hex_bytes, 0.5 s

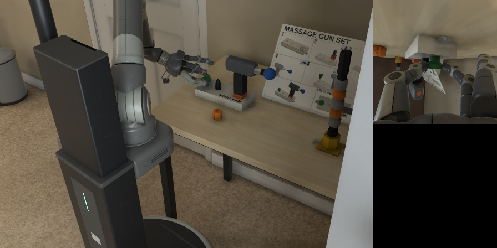R 18 928 1594, 86 49 -13, 14 1 99, 34, tips 0 -31 176, 30 107 171, 0 27 177, -30 96 176. Base. Camera 992, -4 59 81, 100 6 0

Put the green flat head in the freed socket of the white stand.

7EA8027FB800800800B1380074E8258008617BF80090483D8008A37AB800800800
